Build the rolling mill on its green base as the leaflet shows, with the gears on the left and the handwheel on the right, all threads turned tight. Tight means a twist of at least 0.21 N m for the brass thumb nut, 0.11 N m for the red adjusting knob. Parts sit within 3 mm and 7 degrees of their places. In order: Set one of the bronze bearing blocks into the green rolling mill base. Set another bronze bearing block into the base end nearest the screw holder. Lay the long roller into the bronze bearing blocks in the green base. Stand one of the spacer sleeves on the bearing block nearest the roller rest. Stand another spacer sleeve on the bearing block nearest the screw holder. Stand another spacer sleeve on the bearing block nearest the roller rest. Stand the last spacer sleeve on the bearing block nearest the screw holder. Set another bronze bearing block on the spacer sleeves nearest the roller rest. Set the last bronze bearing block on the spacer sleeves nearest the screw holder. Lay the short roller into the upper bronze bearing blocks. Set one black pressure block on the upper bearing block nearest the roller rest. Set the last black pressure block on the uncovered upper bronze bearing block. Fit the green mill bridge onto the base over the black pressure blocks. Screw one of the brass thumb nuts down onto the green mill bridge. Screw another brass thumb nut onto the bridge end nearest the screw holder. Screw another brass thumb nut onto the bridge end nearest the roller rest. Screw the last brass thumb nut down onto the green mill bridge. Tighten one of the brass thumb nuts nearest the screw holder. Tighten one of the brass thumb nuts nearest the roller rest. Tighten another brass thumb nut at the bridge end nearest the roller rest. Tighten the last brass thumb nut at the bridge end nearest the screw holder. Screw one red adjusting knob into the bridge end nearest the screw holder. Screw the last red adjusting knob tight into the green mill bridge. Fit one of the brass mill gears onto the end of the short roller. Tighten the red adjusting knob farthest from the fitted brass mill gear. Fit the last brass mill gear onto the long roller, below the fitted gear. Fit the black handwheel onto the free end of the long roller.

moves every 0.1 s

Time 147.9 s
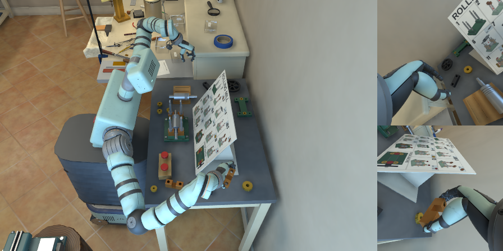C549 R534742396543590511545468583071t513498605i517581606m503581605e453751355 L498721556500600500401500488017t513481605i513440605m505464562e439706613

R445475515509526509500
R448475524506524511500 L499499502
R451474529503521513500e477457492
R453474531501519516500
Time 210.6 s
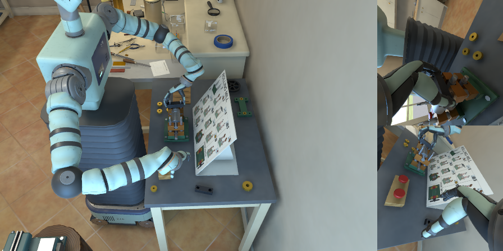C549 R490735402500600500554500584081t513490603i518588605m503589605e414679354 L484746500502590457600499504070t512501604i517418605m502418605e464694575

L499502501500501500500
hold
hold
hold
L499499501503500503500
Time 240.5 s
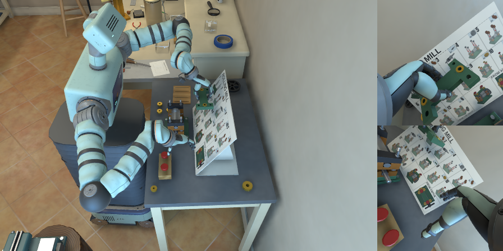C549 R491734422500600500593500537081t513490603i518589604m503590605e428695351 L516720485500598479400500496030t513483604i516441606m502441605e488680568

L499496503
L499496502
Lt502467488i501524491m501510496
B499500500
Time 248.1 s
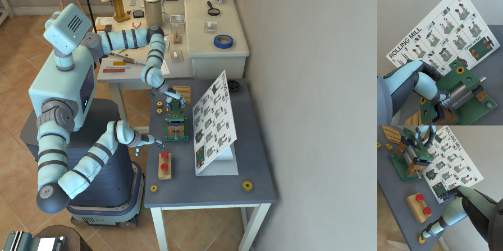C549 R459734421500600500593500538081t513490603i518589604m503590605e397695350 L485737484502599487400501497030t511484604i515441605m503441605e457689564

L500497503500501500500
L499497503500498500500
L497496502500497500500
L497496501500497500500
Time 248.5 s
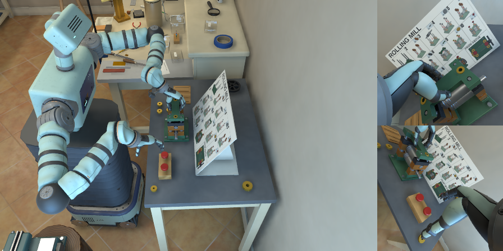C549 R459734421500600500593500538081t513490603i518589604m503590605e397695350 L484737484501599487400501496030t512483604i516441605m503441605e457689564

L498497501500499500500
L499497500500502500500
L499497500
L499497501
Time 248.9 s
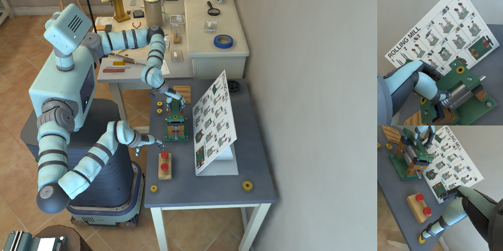C549 R459734421500600500593500538081t513490603i518589604m503590605e397695350 L484737484501599487400500496030t512483604i516441605m503441605e457690564

hold
hold
hold
L498502501
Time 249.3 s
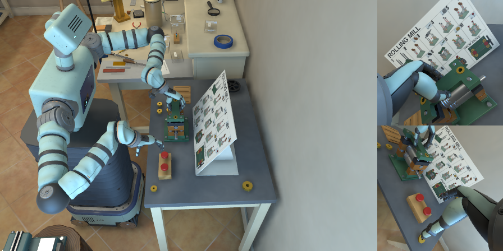C549 R459734421500600500593500538081t513490603i518589604m503590605e397695350 L484738484501599487400500496030t512483604i516441605m503441605e457690564

L498506501
L499504501
L499501501
hold
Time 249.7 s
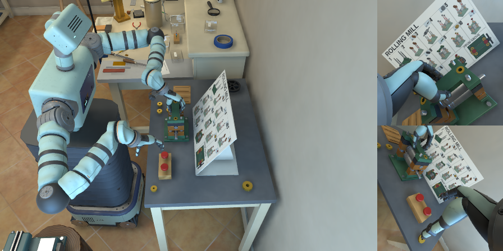C549 R459734421500600500593500538081t513490603i518589604m503590605e397695350 L484740484501599487400501496030t512483604i516441605m503441605e457692564

hold
hold
L499496501
hold
L499497501
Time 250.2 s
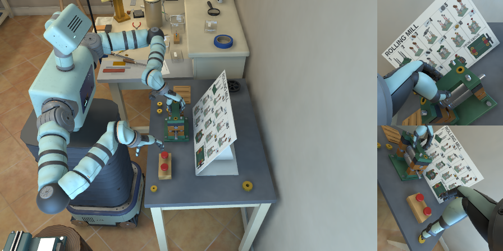C549 R459734421500600500593500538081t513490603i518589604m503590605e397695350 L484740484501599487400501496030t512483604i516441605m503441605e457692564

hold
L498496501
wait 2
L499496501
L499499501t502476493i502517495m500507498
L499500501t500493499i501505499m500502500
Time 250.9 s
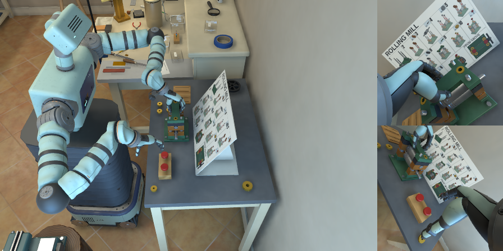C549 R459734421500600500593500538081t513490603i518589604m503590605e397695350 L484740484501599487400501496030t512484604i517441605m503440605e457692564

L498501500t500501500i499499500m500499500
Lt500501500i499499500m500499500
L499501500499500500500t500502500i499499500m500498500
L499500501t500502500i499498500m500498500
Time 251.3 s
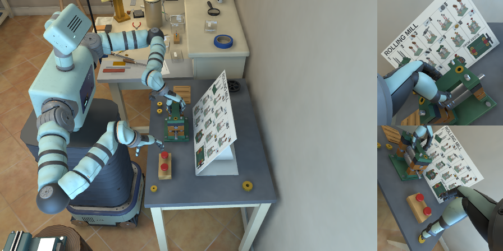C549 R459734421500600500593500538081t513490603i518589604m503590605e397695350 L484741484501599486400501496035t512486604i516439606m503438605e457692564

Lt500506500i500494500m500494500
Lt501507500i501491500m500491500
Lt501505500i502494500m501494500
Lt501501500
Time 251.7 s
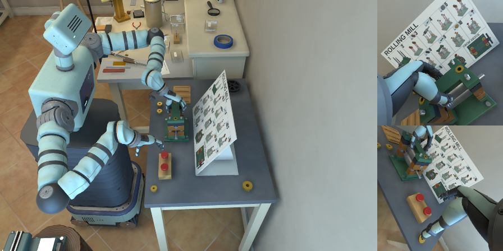C549 R459734421500600500593500538081t513490603i518589604m503590605e397695350 L484741484501599486400501496049t512492604i517431606m503430605e457693564

hold
Ri499501500m500493500
Ri497501500m500470494
Ri496500500m501453476
Ri496500500m502458463
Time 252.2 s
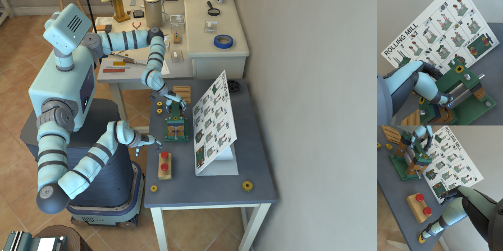C549 R459734421500600500593500538072t513490603i515589604m504559598e397695350 L484741484501599486400501496048t513491604i517431606m504430605e457693564

Rm501478468
Rm500493483
Rm501498494
Rm500499495
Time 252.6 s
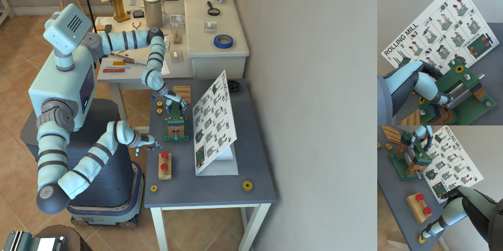C549 R459734421500600500593500538060t513490603i513588604m505537567e397695350 L484741484501599486400501496048t513491604i517431606m504430605e457692564

hold
Rm500500497
hold
hold
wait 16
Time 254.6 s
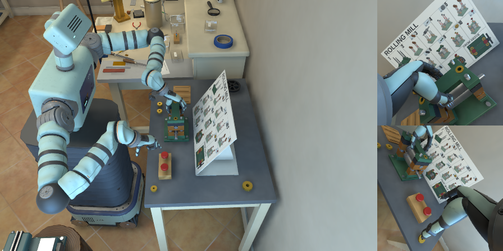C549 R459734421500600500593500538060t513490603i513588604m505536562e397695350 L484741484501599486400501496048t513491604i517431606m504430605e457692564

R500501499500500502500t500502501i500499501 L499495501
R504513489502498510500t500510501i500494501 L499480501
R509526478503497517500t500516501i500489501 L498465504501500500500
R507537473504499511500t500511501i500487501 L495460520507500502500
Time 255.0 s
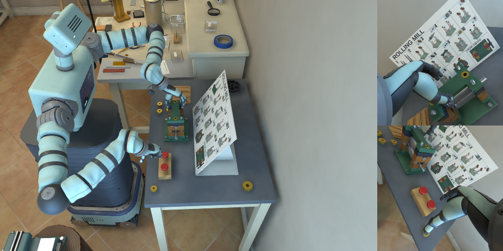C549 R462742414484599503590514541045t512500605i513579605m505536562e397697350 L484731486501599488400500496048t513491604i517431606m504430605e457687565

R503544471503503500500t500508500i500488500 L492461538513500505500
R498542474499504491500i500491500e472520497 L490464549517499507500
R496536479496504487500t500502498i500497500e471522498 L489467554519497509500
R497529485496503489500t500506499i500498500e479522501 L490469555520494512500
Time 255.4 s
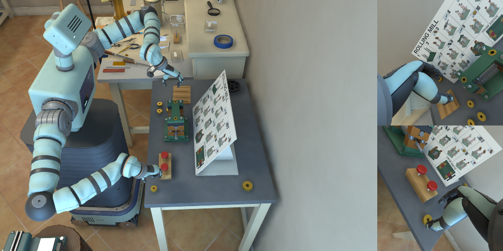C549 R462761403495600503593503536034t513506605i513569606m505536562e386705348 L479716508489599513401490492048t513491604i517431606m504430605e451670574

R499522489496502493500t500504500i500492499e488520503 L492469554520491515500
R501514494t500501500i500499500 L493469554517490515500
R500507499t500503500i500498500 L492469555512490512500
R499502501t500502500i500503500 L489469556506492506500
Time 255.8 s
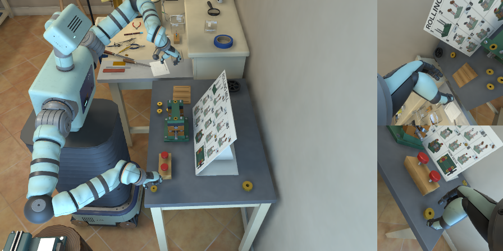C549 R462767401499600501594500535029t513510605i513566605m505536562e382711349 L476705529470591529406476476048t513491604i517431606m504430605e440656581

L487469558501495501500
L486470559496499495500
L485472559491501490500
L485474558488503488500
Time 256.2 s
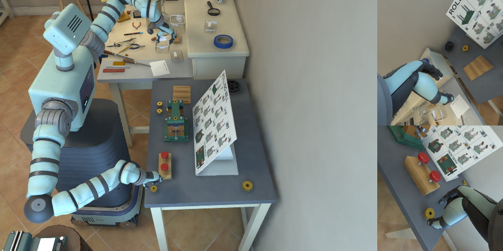C549 R462767401500600500594500535029t513511605i513568605m505536562e382711349 L470691557478596519404483476048t513491604i517431606m504430605e418657601

L485476554488505486500
L487480545489505487500
L490484535490504489500
L493488524492503492500
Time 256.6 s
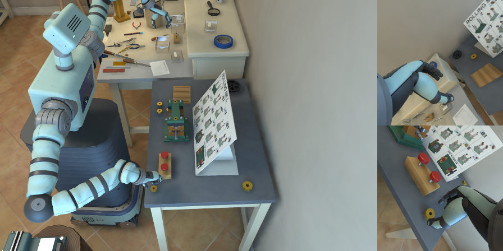C549 R462767401500600500594500535029t513511605i513568605m505536562e382711349 L465683575497600503401498485048t513491604i517431606m504430605e390664612

L495493515495502495500
L498496507498501498500
L499498502
hold
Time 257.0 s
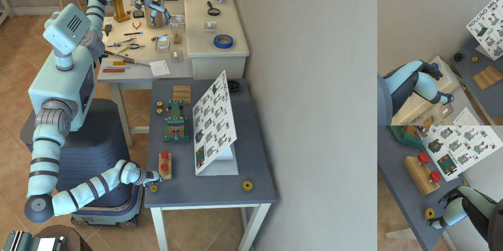C549 R462767401500600500594500535029t513511605i513568605m505536562e382711349 L465682578500600500401500486048t513491604i517431606m504430605e384666613

hold
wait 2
L499499499
hold
hold
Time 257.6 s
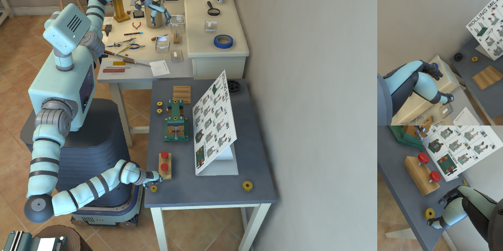C549 R462767401500600500594500535029t513511605i513568605m505536562e382711349 L465682577500600500401500486048t513491604i517431606m504430605e384666613

hold
R498508499
R498517498499500499500
R498515498
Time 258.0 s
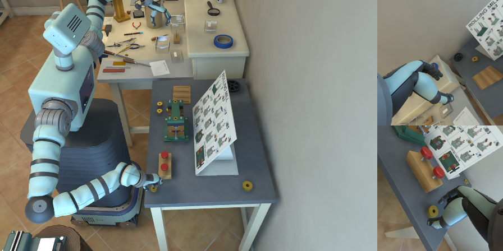C549 R462772401500600500594500535029t513511605i513568605m505536562e381714350 L465682577500600500401500486048t513491604i517431606m504430605e384666613

R499509500500500500500
R499504500
R499500500
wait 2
Rt500505500i500495500
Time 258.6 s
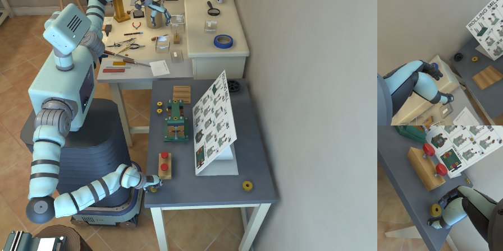C549 R462774401500600500594500535029t513511605i513568605m505536562e381716351 L465682577500600500401500486048t513491604i517431606m504430605e384666613

hold
Rt500505500i500495500
Rt500504500i500495500
Rt500504500i500495500
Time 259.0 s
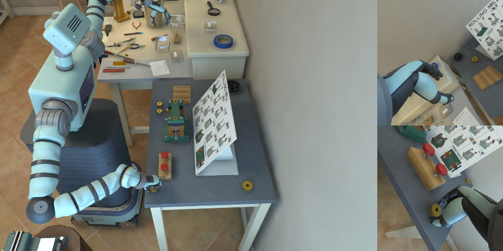C549 R462774401500600500594500535020t513516605i513562605m505536562e381716351 L465682577500600500401500486048t513491604i517431606m504430605e384666613

Rt500504500i500495500
Rt500504500i500495500
Rt500504500i500495500
Rt500502500i499500500
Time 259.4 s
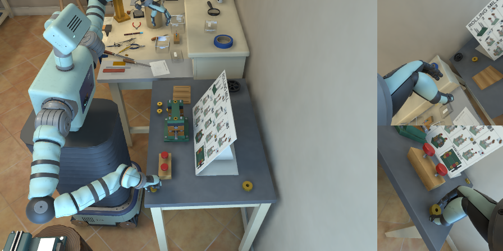C549 R462774401500600500594500535014t513520605i513557606m505536562e381716351 L465682577500600500401500486048t513491604i517431606m504430605e384666613

Rt500505499i500495499
Rt500510497i501490497m500500498
Rt501514496i502486496m500500497
hold
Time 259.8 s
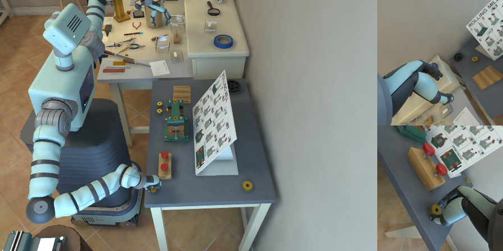C549 R462774401500600500594500535012t513522604i512556605m505536560e381716351 L465682577500600500401500486048t513491604i517431606m504430605e384666613

Ri502486496m500500497
Rt501513497
Rm500500497
hold
R499492501
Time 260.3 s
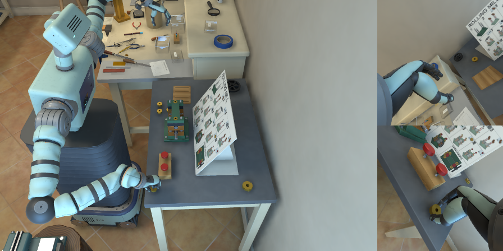C549 R462774401500600500594500535012t513521604i512556605m505536556e381716351 L465682577500600500401500486048t513491604i517431606m504430605e384666613

R500481501500499500500m500500498
R503470507502497500500
R507462517504493499500
R511460527506487499500m500501498
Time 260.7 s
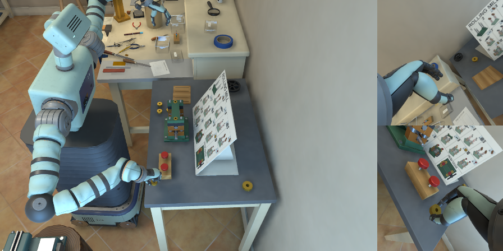C549 R464762404501600502592499540012t513521604i512556605m505536555e385709349 L465682577500600500401500486048t513491604i517431606m504430605e384666613

R514461536507482499500e529499504
R516464542507479499500e536509509 L499499500
R516468546506476499500e543513514
R515470548505473498500e548514519
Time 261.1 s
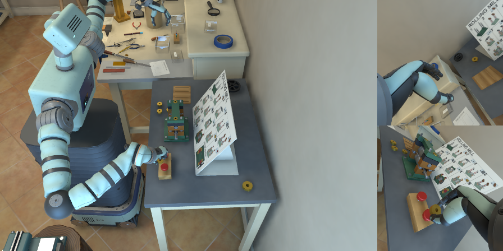C549 R470748420500599511578494562013t513521604i512556605m505537553e400710353 L465682577500600500401500486048t513491604i517431606m504430605e384665613

R514472550503471497500e552513525
R515474551501471497500e555510531
R516475551500472497500
R518477550499476496500
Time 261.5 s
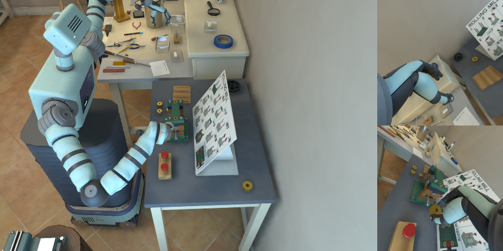C549 R478736445497599513539489592013t513521604i512556605m505537553e424714366 L465682577500600501401500486048t513491604i517431606m504430605e384666613

R520480549497481496500
R519484545495485497500
R518488538494490497500
R515493529494494498500
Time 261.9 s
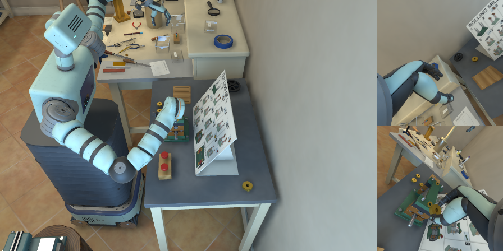C549 R486730463498600506516494598013t513521604i512556605m505537553e443709385 L465682578500600500401500486048t513491604i517431606m504430605e384666613

R512500520496497498500
R508503512498499498500
R503504504499500499500
R500503500
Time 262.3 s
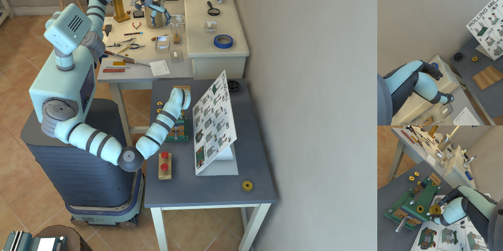C549 R491730472500600500511500599013t513521604i512556605m505537553e448707393 L465682578500600500401500486048t513491604i517431606m504430605e384666613

hold
R499500499
hold
hold
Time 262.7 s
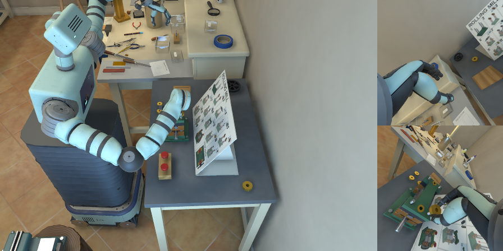C549 R491731472500600500511500599013t513521604i512556605m505537553e448708393 L465682578500600500401500486048t513491604i517431606m504430605e384666613

Rt500514496
hold
hold
hold
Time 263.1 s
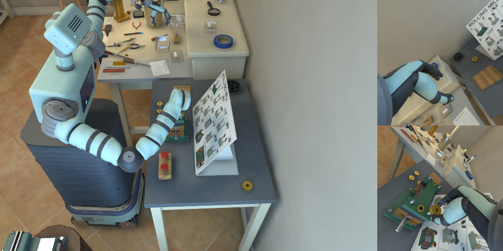C549 R491731472500600500512500599013t512522604i512556605m505537553e448708393 L465682578500600500401500486048t513491604i517431606m504430605e384666613

hold
R499499498
hold
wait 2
R498498498500500501500
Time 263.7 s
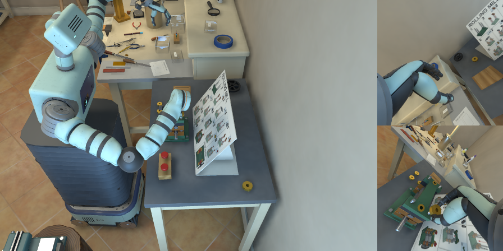C549 R491731471500600500512500599013t512522604i512556605m505537553e448708393 L465682578500600500401500486048t513491604i517431606m504430605e384666613

R498499498501500501500
R499501498501500501500
R499503499
R499504499
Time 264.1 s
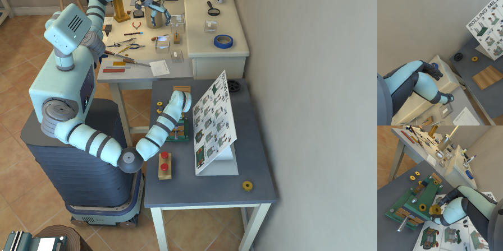C549 R491733471499600501511499599013t512522604i512556605m505537553e447709393 L465682578500600500401500486048t513491604i517431606m504430605e384666613

R499504499
R499503499
R499504499
R499503499
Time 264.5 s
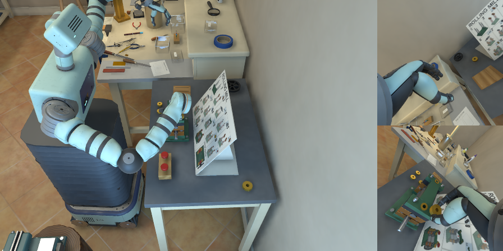C549 R491735471499600501511499599012t512522604i512556605m505537553e447710393 L465682578500600500401500486048t513491604i517431606m504430605e384666613

R499501498
R499500498
hold
hold
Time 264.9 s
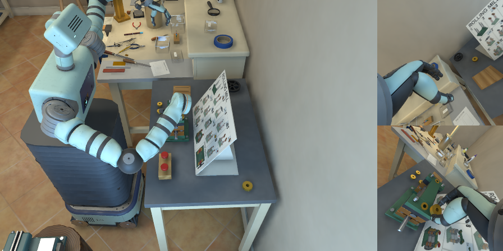C549 R491735471499600501511499599012t512522604i512557605m505537553e447711393 L465682578500600500401500486048t513491604i517431606m504430605e384666613

Rt502512497
R499499498500504500500
R499499498500524500500e495501491
R498499498499544500500t501511498i502487497
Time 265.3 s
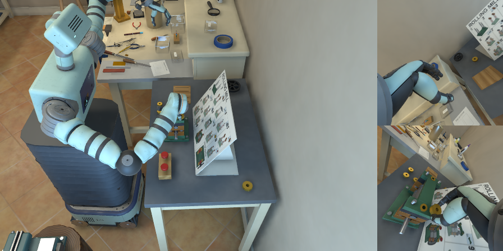C549 R491735471499600501536500593012t512522604i512557605m505537553e446711391 L465682578500600500401500486048t513491604i517431606m504430605e384666613

R498499498500552500500t501510498e496492489
R498500499500555499500i502487497
R498500499500555499500
R498499499500551499500
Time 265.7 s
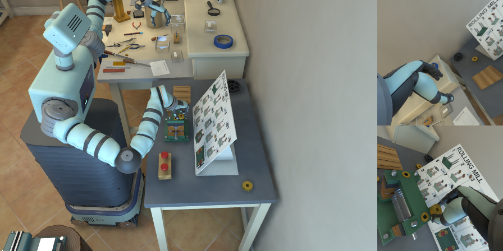C549 R491735471500600501593500538012t512523604i512557606m505537553e447705390 L465682578500600500401500486048t513491604i517431606m504430605e384665613

R499499499500532499500
hold
R499499498500502500500
hold
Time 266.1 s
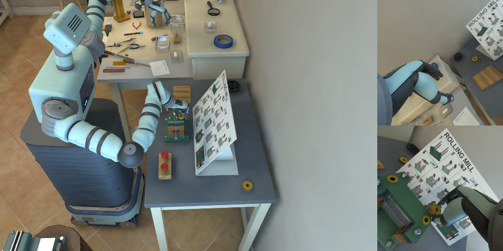C549 R491735471501600501598499520013t512522604i513556606m505537553e449702394 L465682578500600500401500486048t513491604i517431606m504430605e384665613

R499499500t501508498i501491497
R505500508499500500500t500503499i500497499
R511500515t499500500i500501500
R517499513499500500500t502502500i500504501
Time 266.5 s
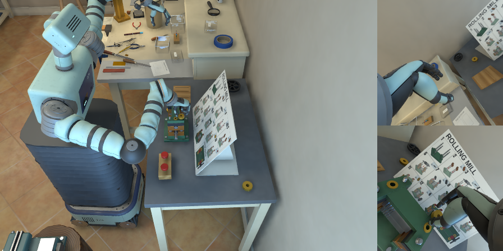C549 R494735475500600500598500520021t511512605i513555605m505537553e451702398 L464682577500600500401500486048t513491604i517431606m504430605e384665613

R522500505t501505500i500505501
R521500495t498507499i500504500
R516499487t495503499i500506500m500500502
R507498483t493494499i500510500m500499505
